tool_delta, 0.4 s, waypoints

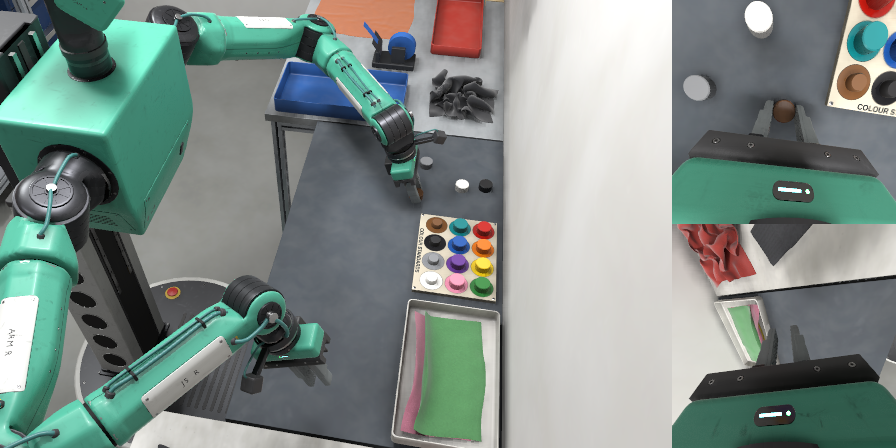R -34 940 494, 42 91 -7, -89 42 16, 20. L 187 1076 1050, 33 94 -7, -18 0 -98, 31. Base. Camera 1092, 0 75 66, 100 0 0

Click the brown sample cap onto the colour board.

R500500500 L514507474500500500493 B500500500
